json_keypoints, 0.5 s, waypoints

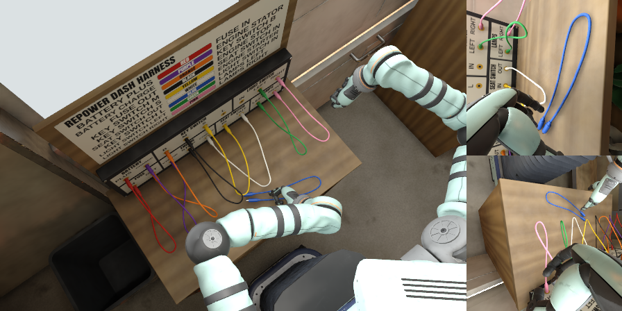R 520 -364 164, 57 -31 -76, -22 84 -50, 10, tips 14 23 90, 15 56 92, 6 36 62. L 378 -46 44, 6 52 -85, -91 37 16, 50, tips 13 3 105, 13 -82 105, 5 -36 63. Base. Camera 302 155 1075, 25 -18 -95, -59 -81 0
{"right": {"points": [452.2, -326.3, 255.7, 523.7, -376.3, 172.0, 517.0, -350.8, 156.6], "thumb": [14.2, 22.9, 90.1], "index": [14.6, 55.8, 91.7], "middle": [5.5, 36.1, 61.7]}, "left": {"points": [370.1, -108.2, 146.8, 346.0, -33.2, 49.9, 409.5, -59.2, 38.9], "thumb": [12.7, 3.0, 104.5], "index": [12.9, -81.9, 105.0], "middle": [5.3, -36.4, 62.7]}, "base": [0.0, 0.0, 0.000]}

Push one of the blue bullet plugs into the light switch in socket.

{"right": {"points": [452.2, -326.4, 255.7, 523.7, -376.4, 171.9, 517.0, -350.8, 156.5], "thumb": [15.0, 22.9, 90.0], "index": [14.7, 55.7, 91.8], "middle": [5.6, 36.1, 61.9]}, "left": {"points": [370.0, -105.6, 128.8, 345.3, -32.0, 31.0, 408.9, -57.4, 20.4], "thumb": [12.5, 2.6, 104.2], "middle": [5.0, -36.6, 62.6]}, "base": [0.1, 0.0, 0.000]}
